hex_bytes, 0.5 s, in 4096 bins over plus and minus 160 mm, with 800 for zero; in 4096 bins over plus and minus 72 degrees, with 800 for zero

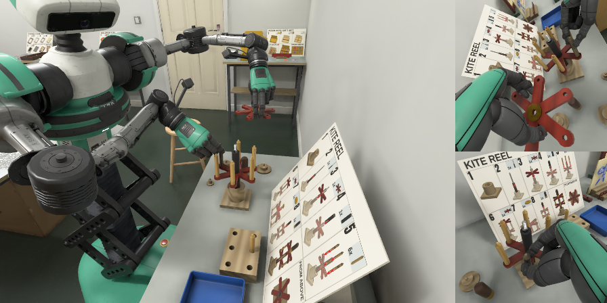R -36 377 640, 57 76 32, 48 0 -87, 1, tips 15 35 124, 16 58 125, 6 44 71, -9 40 62, -21 39 56. L 85 316 782, -1 100 0, -10 0 100, 55, tips 15 -11 125, 23 -81 126, 7 -82 126, -10 -43 56, -22 -41 51. Base. Camera 549, -2 52 86, 100 3 0

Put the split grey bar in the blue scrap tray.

8257FD7D9800800800FFF8008008008008008008018037DC7F98147D57FB80D7F6800800800800800800955800800800800800800800800800800800800800800800800800800
